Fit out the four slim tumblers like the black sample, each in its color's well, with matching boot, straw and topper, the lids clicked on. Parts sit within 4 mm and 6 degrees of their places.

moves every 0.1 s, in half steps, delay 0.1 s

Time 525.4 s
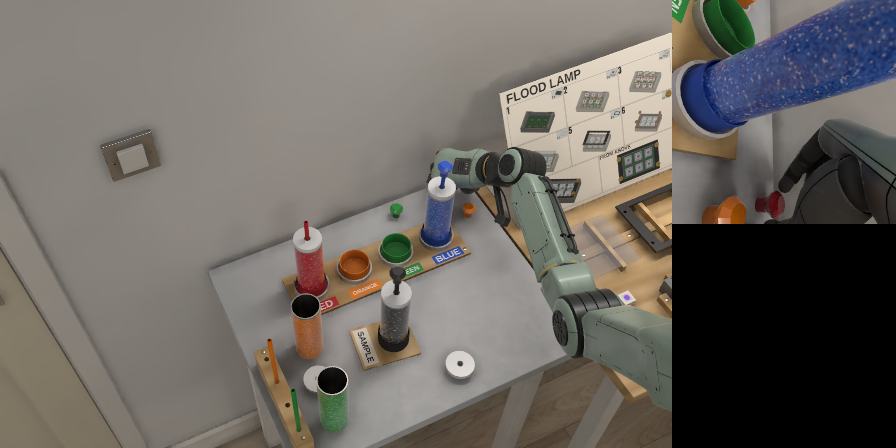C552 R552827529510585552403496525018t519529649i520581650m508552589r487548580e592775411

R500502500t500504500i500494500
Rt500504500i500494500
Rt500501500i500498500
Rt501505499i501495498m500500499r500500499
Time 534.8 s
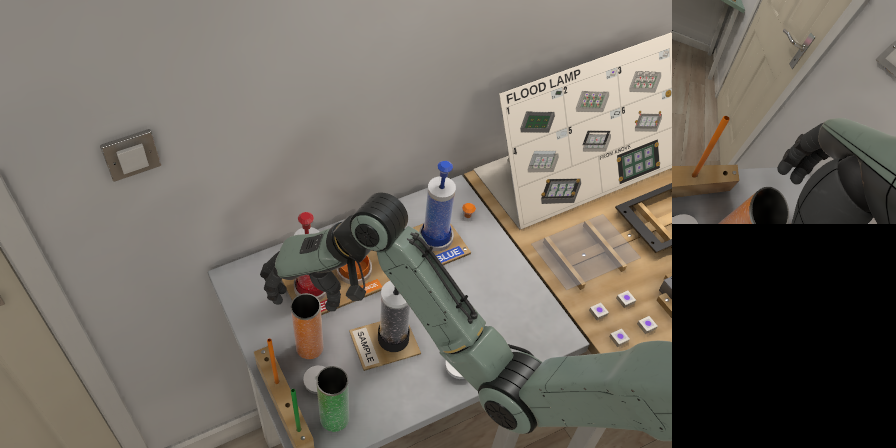C552 R476791434500600500403500526075t519509649i530603650m508603650r487548580e561782384

hold
R500510500t500501500i501498500m500498500
R500520500t500505500i501495500m500495500
R502530499i500495500
R502534499t500504500i500495500m501495500
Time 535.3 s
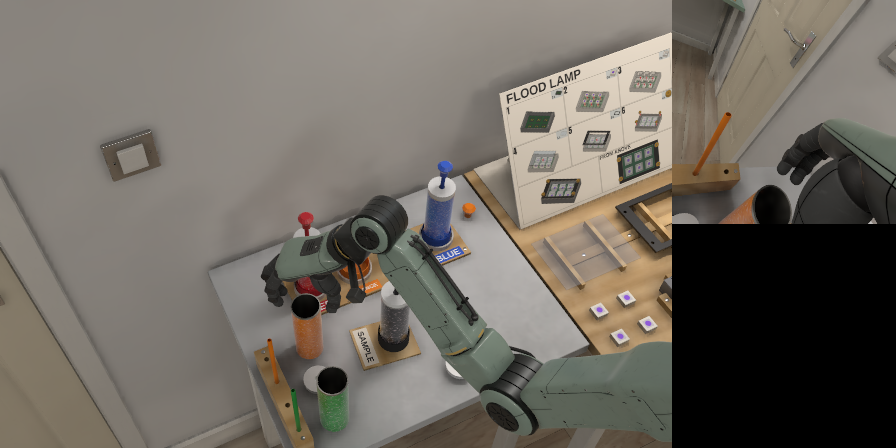C552 R476793434499600500403499526072t519510649i531601650m508601650r487548580e562782383

R500530500t500504500i500495500m501495500
R500520500t500504500i500495500m500495500
R500512500t500504500i500495500m500495500
Rt500504500i500495500m500495500
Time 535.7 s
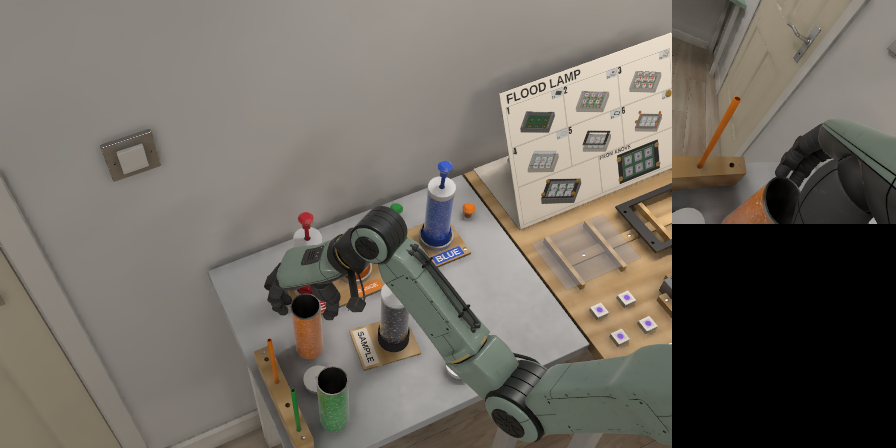C552 R476799434500600500403499526060t520515649i531594650m508595650r487548580e564784382

Rt500504500i500495500m500495500
Rt500504500i500495500m500495500
Rt500504500i500495500m500495500
Rt500504500i500495500m500495500
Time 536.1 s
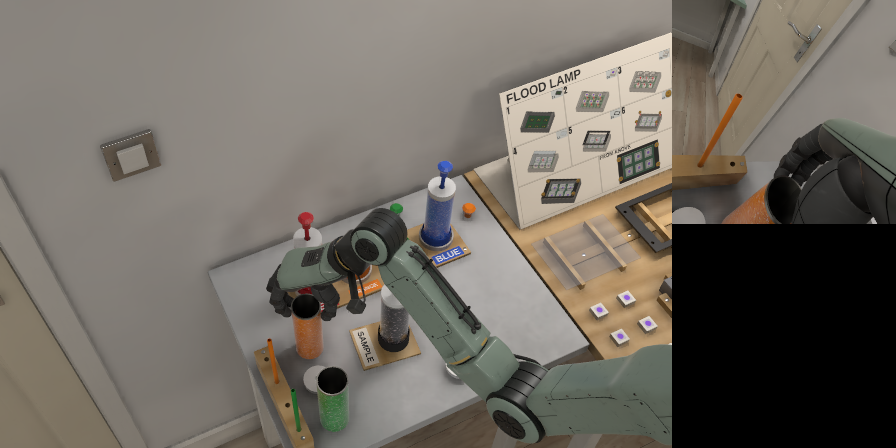C552 R476800434499600500403499526049t520520649i531588650m508589650r487548580e564784381

Ri500499500m500499500
Rt500511498i499497499m500497499r500500497
R501498502t501518497i499494499m500494498r500500496
R504482502t501518496i499492498m499492497
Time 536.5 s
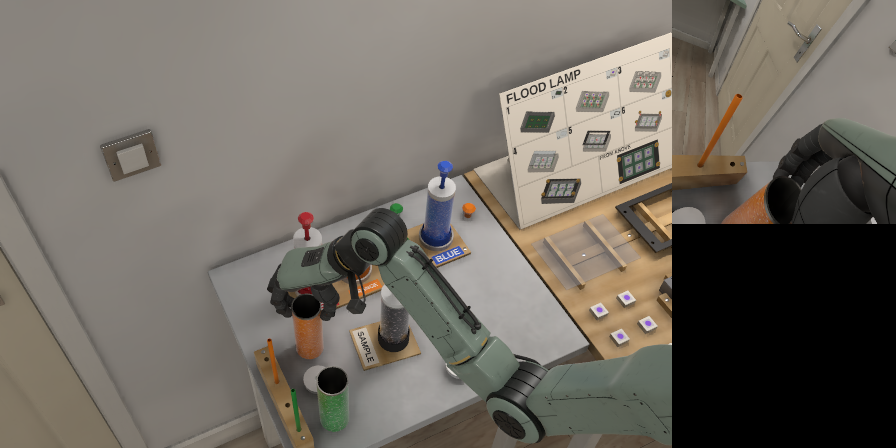C552 R476800434499600500403499526046t519522649i531587650m508587650r487548578e564784381

R511464507t501518497i499489498m499490497r500500496
R531452524m500489497
R553448542r500500497
R566446555m500491497r500501497
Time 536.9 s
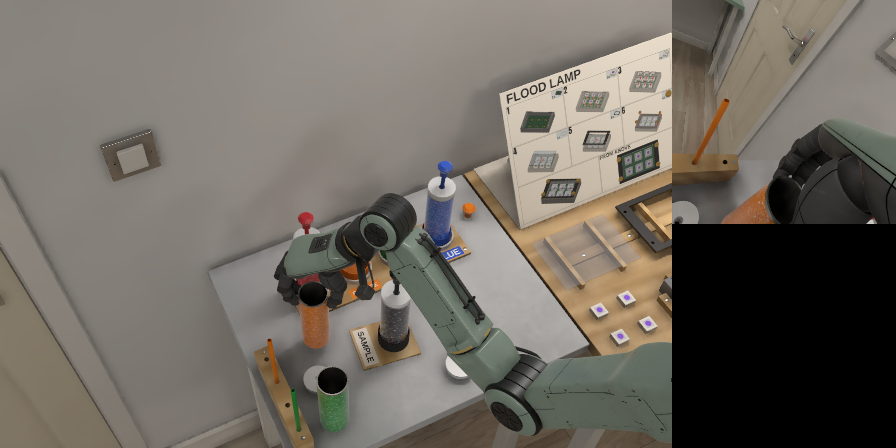C552 R481792438499600501403499526045t519522649i531586650m508586650r487548574e564783384

R572450563
R572456568t502519496r500501497
R567464575
R550480583m500491498r500501497
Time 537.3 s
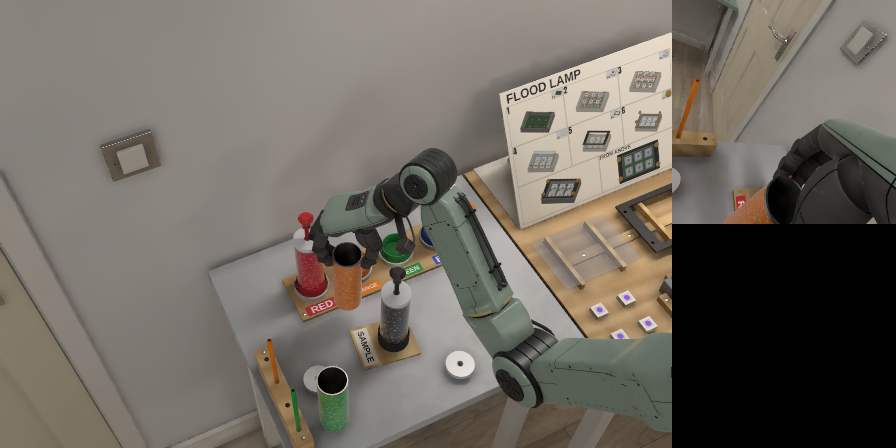C552 R497782452499600500403499526045t519522649i531586650m508586649r487550570e567780394

R530498591
R502516590
R481530583r499502499
R480532559
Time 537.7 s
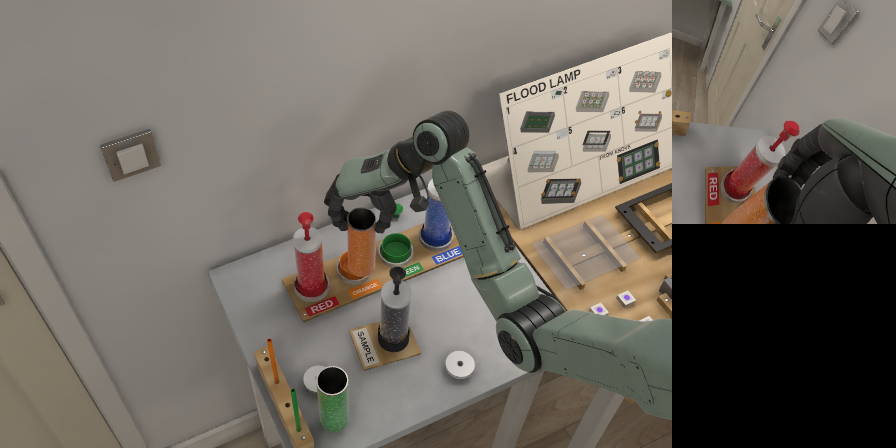C552 R501783471500600499403500526045t520522648i531586650m508586650r487550568e569773405

R486526531
R493514511
hold
hold
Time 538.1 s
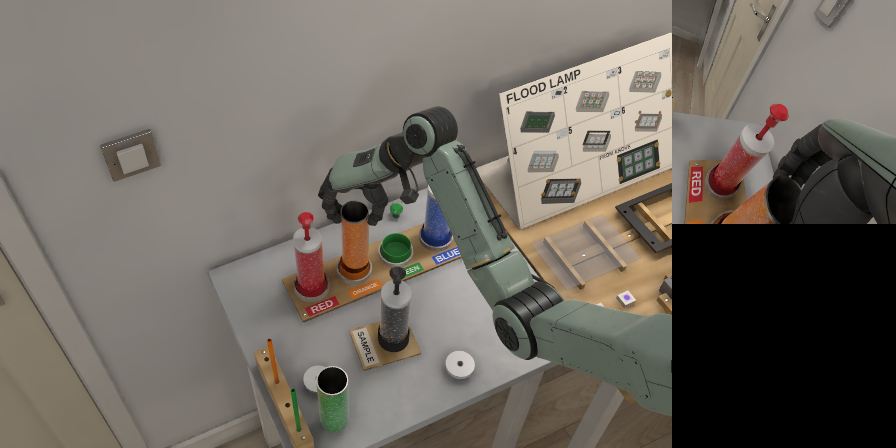C552 R498788478500600500403500526045t520522648i531586650m508586650r486552567e567770409

hold
hold
R497506500
R497512500
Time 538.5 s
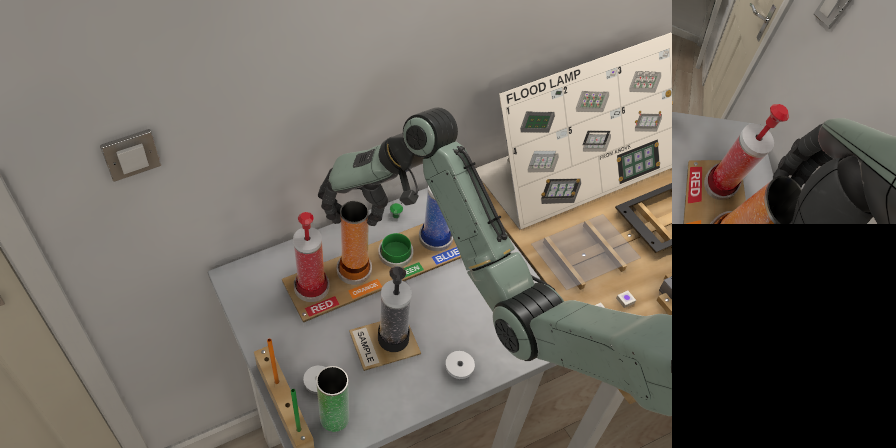C552 R498788478499600500403499526045t520522648i531586650m508586650r486552567e568770408

R500516500
R500516500
R499518498
R500520497
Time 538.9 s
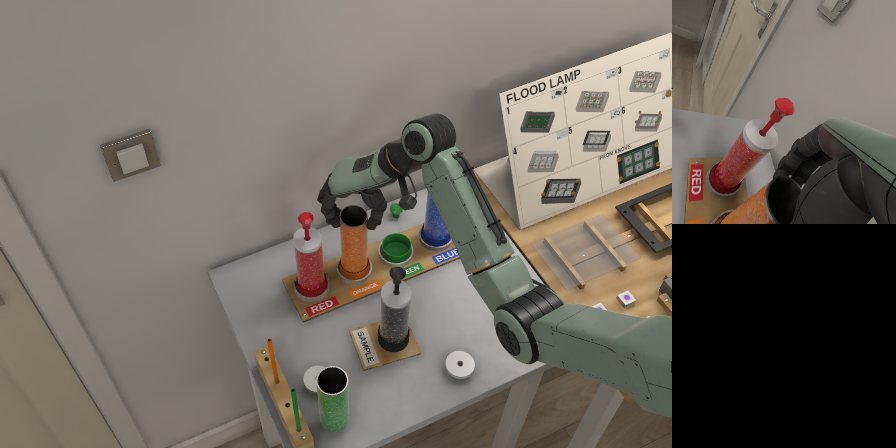C552 R498792478499600500403499526045t520522648i531586650m508586650r486552567e568771408

R500520497503500500500
R499518498
R499512498
R502506499
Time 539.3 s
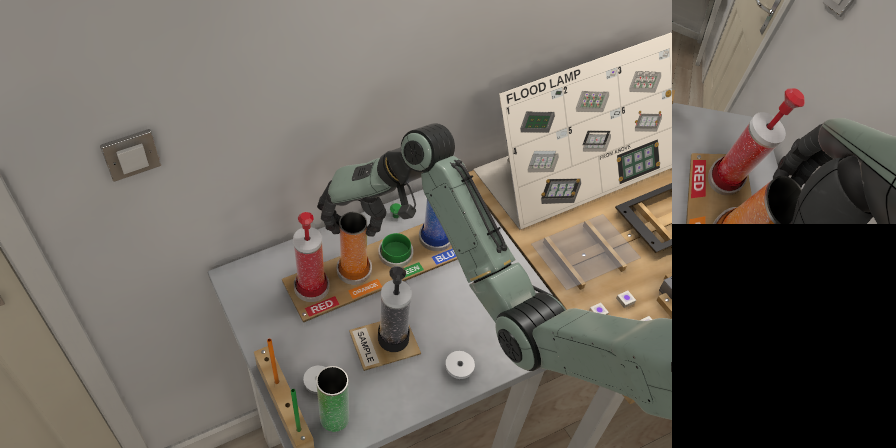C552 R498797478499600501403499526045t520522648i531586650m508586650r486552567e569773406

hold
hold
R500500500
hold
Rt501514498i499493499m500493498
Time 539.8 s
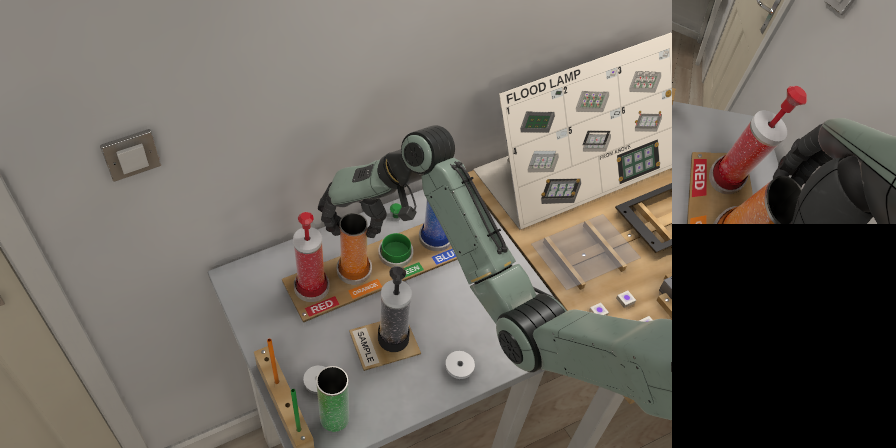C552 R498797478499600502403499526046t519521649i531586650m508587650r486552567e569773405

Rt500505500i500498500m500498500
Rt500499500i500501500m500501500
hold
Ri500501500m500501500
Rt500499500i500501500m500501500
Rt500497500i500503500m500503500
Rt500494500i500508500m500509500r500498503
Rt500492500i500510500m500511500r501497507
Rt500490500i500511500m500511500r501497508
Rt500493500i500508500m500507500r501498508
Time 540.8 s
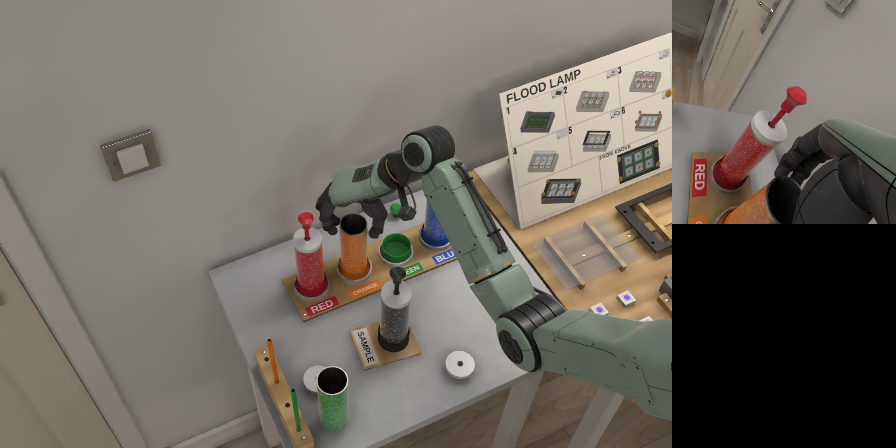C552 R498797478499600501403499526061t519515649i531595650m508596650r486550570e569773405

Rt500497500
Rr500500503
Rr500500502
hold
hold
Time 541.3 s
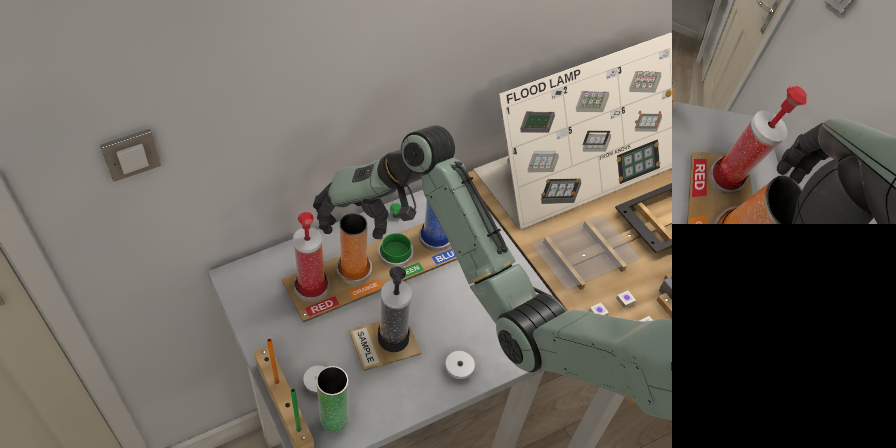C552 R498797478499600501403499526075t519509649i531603650m508603650r487548579e569773405

R500494500
R500468500
R500436500
R499412496
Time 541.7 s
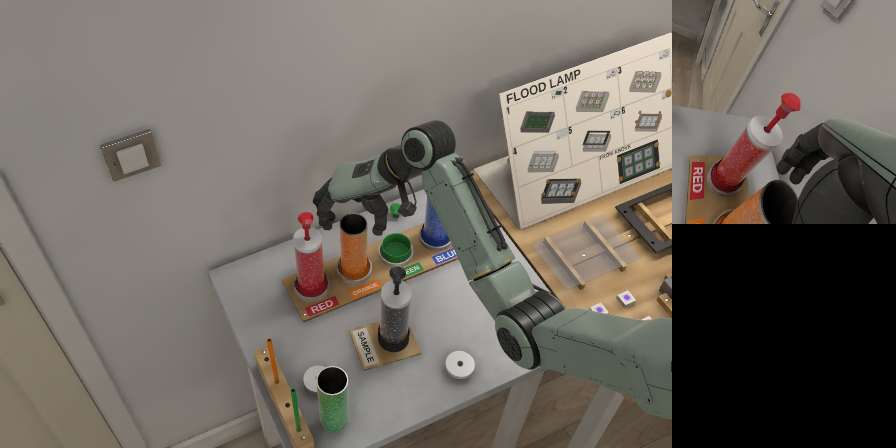C552 R498792478499600502403499526075t519509649i531603650m508603650r487548580e568772406

R495400491
R490402480
R483414465
R477442445
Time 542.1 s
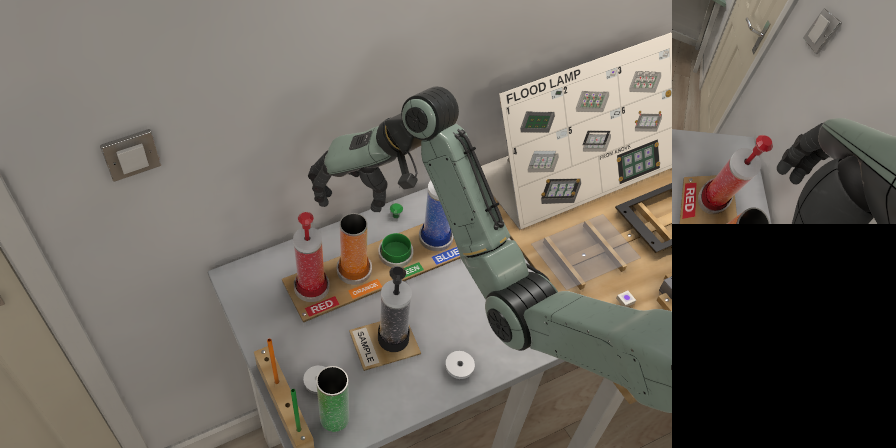C552 R496771474499600502403499526075t519509649i531603650m508603650r487548580e564766411

R472472428
R472498413
R477514403
R485520400
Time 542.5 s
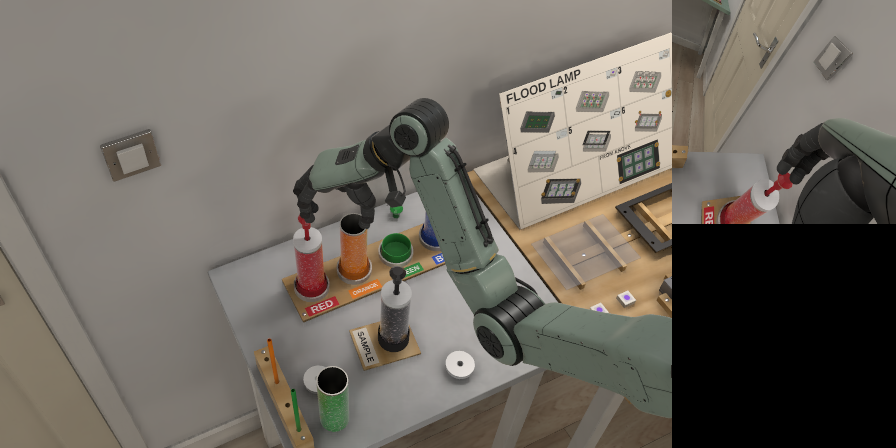C552 R490766457499600502403499526075t519509649i531603650m508603650r487548580e559768406

R489522399
R494526398
R498528400
R499532402
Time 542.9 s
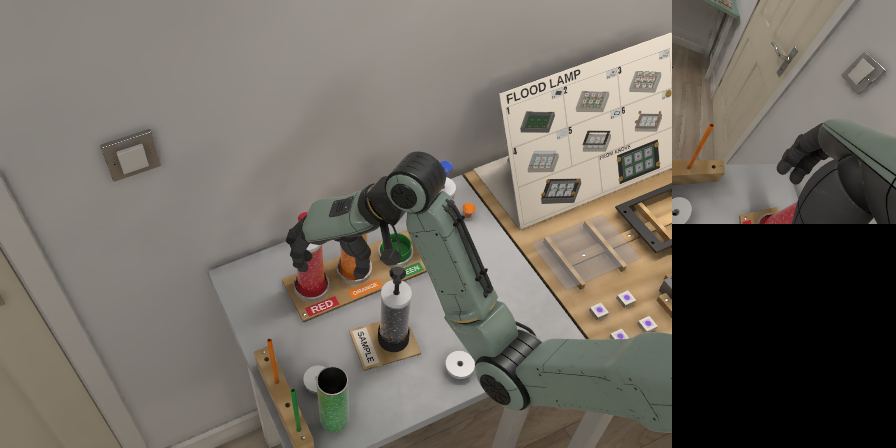C552 R489772435499600502404498526075t519509649i531603650m508603650r487548580e560778392

R500538403497498500500
R500542406
R498544407497500500500
R499546412
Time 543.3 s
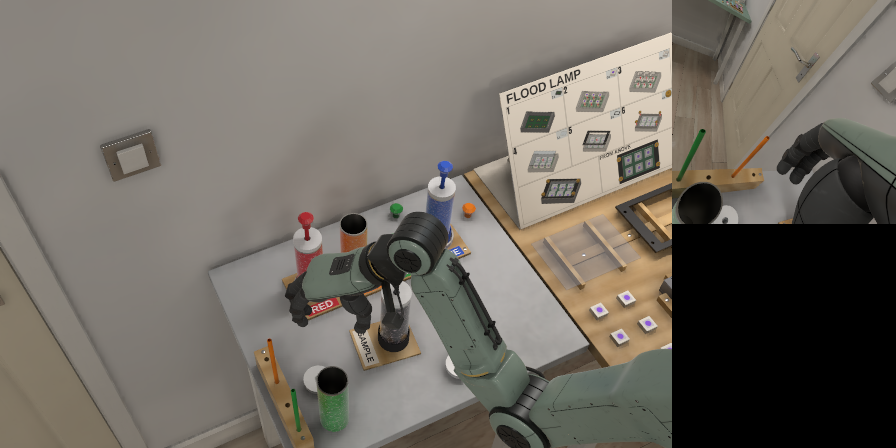C552 R489780413499600501403499526075t519509649i531603650m508603650r487548580e565786377

R499548422
R500542444
R499530470
R500516490
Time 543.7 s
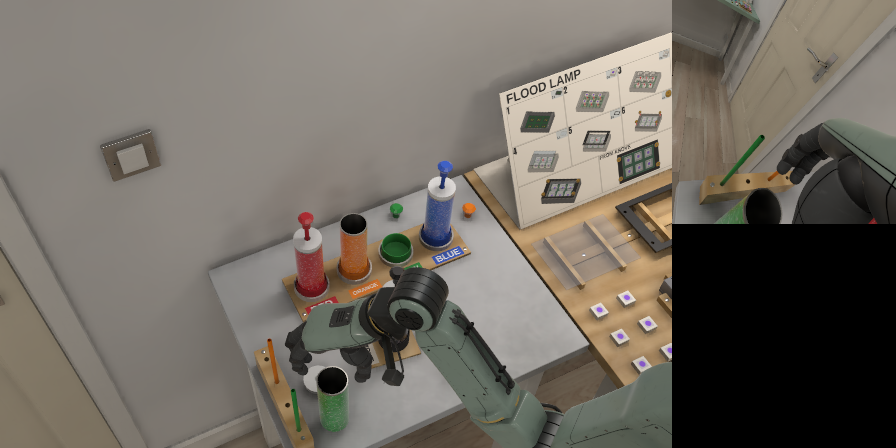C552 R488790398499600501403499526075t519509649i531603650m508603650r487548580e572792365

hold
hold
hold
R500510500499500498500t500502500i500499500m500498500
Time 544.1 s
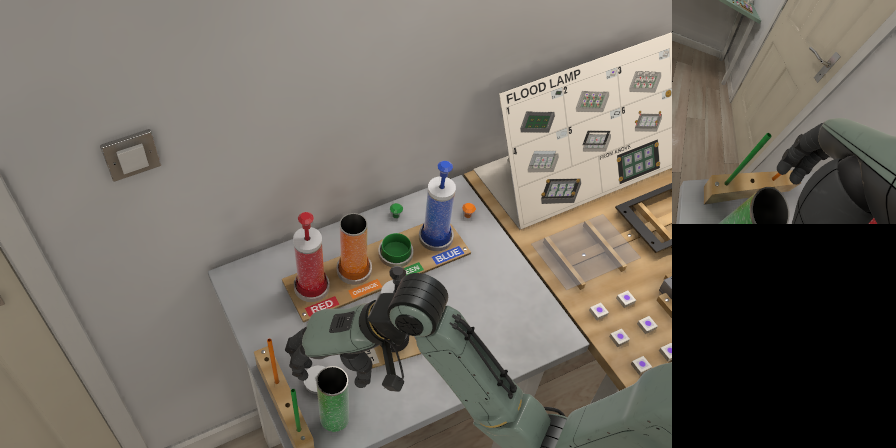C552 R488791398499600501403499526075t519509649i531603650m508603650r487548580e574793364

R500522500t500505500i500496500m500495500
R498530501t500505500
R500534500t500505500i500496500m500495500
R502530499t500504500i500495500m500494500
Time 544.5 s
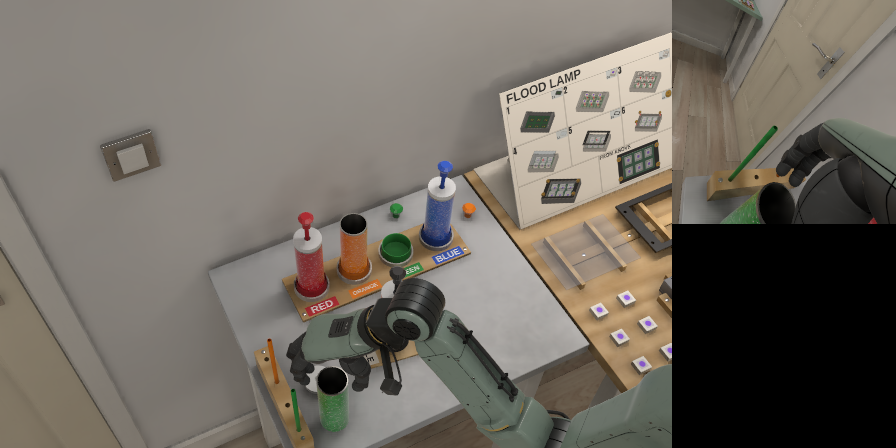C552 R488796398500600500403500526066t519513649i531599650m508598650r487548580e575794363

R500520500t500504500i500495500m500494500
R500510500t500504500i500495500m500494500
Rt500504500i500495500m500494500
Rt500504500i500494500m500494500
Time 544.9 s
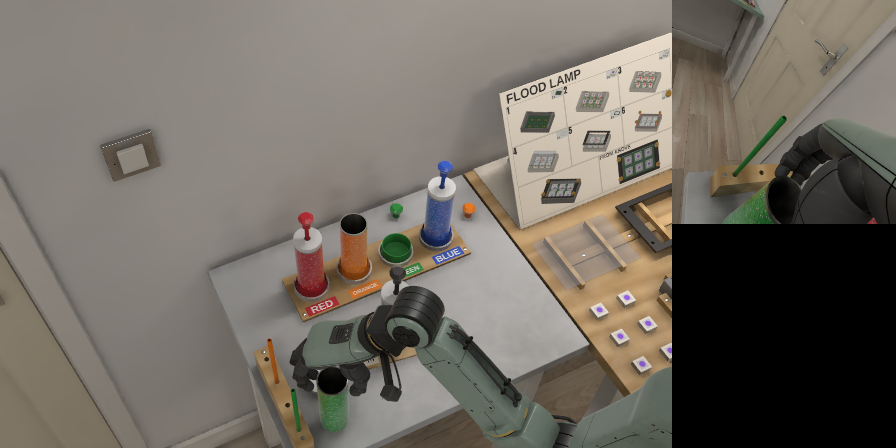C552 R488800398500600500403500526055t520518649i531593650m508591650r487548580e578795361

Rt500504500i500494500m500494500
Rt500504500i500494500m500494500
Rt500499500i500494500m500499499
Ri500494500
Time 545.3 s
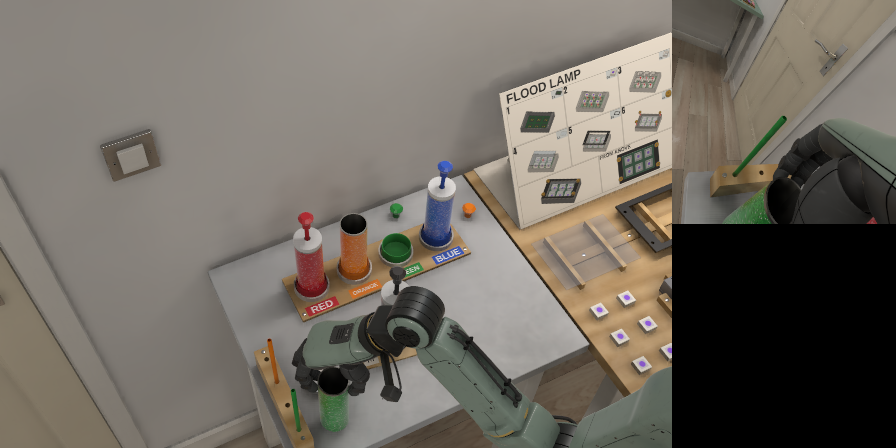C552 R488800398500600500403500526047t520520649i531587650m508586651r487548580e578795361

Rt500506499i499498499m500496498
R501496502t501515498i499496498m500493498r500501497
R501472507t501521497i499494498m500490498r500500496
R501446517t501520497i499492499
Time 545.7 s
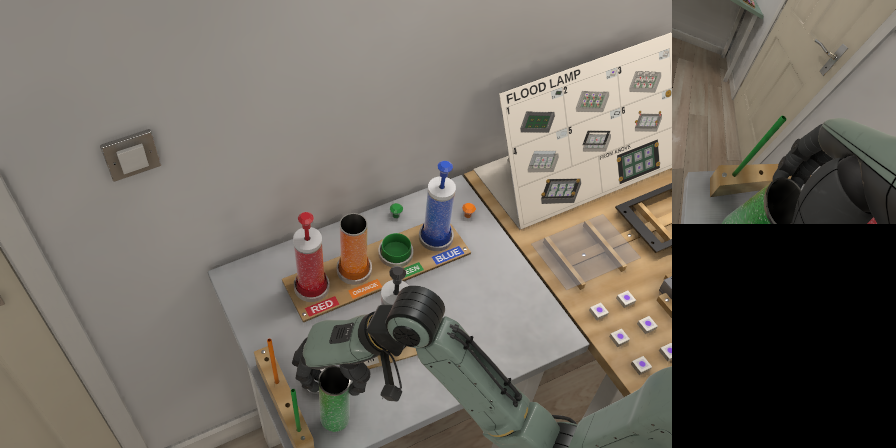C552 R488799398500600500403500526046t520520649i531585650m508585650r487549578e578795361

R505436545i499491499r500500497
R507440576m499489497r500500497
R510452597i499491498r500500497
R514464606500500500500r500500497
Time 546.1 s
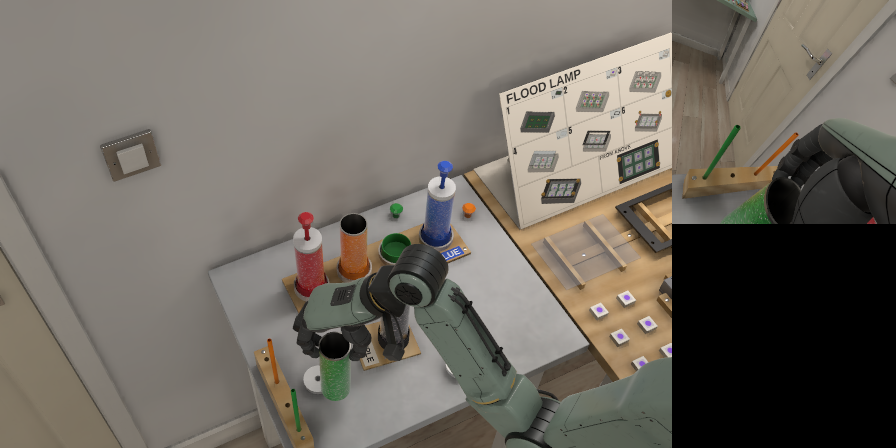C552 R489786410500600500403499526045t520521649i531585650m508585650r487549574e570791370

R516472607r500501497
R518478608
R523482607r500501497
R530486606
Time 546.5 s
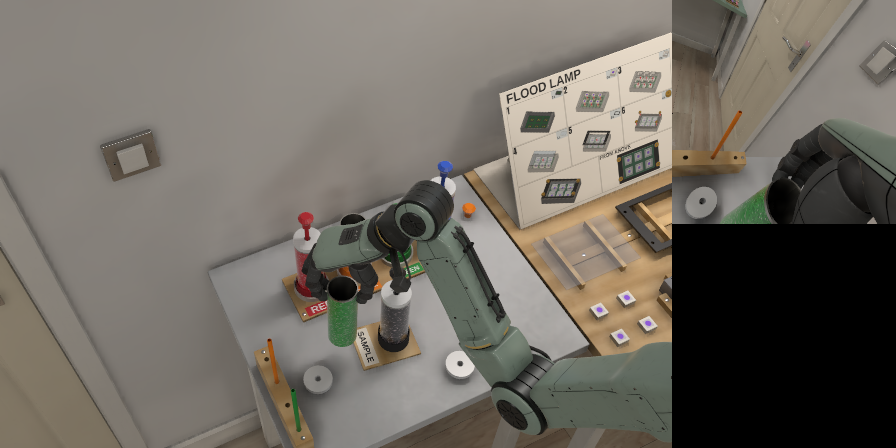C552 R493781434500600500403500526044t520521649i531585650m508585650r487549571e566784385

R544490601
R557496592r499502499
R567502585
R571508581
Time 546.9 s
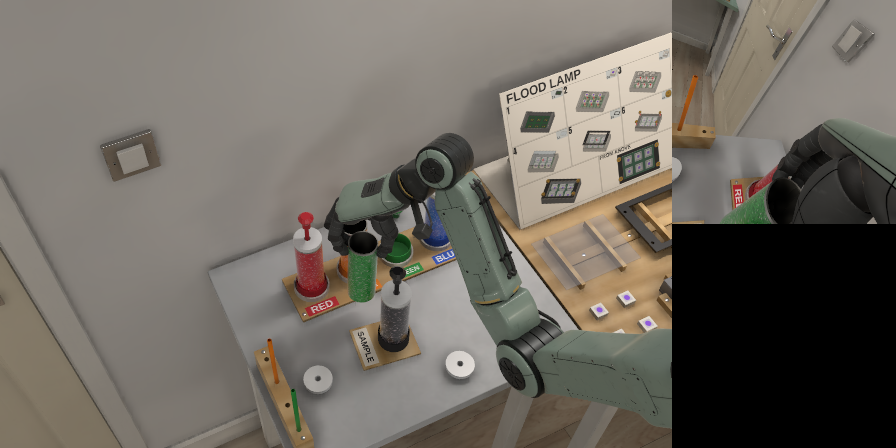C552 R503780456500600500403500526044t520521649i531585650m508585650r486551568e569779397

R564512587
R551514594
R540518596
R530520591
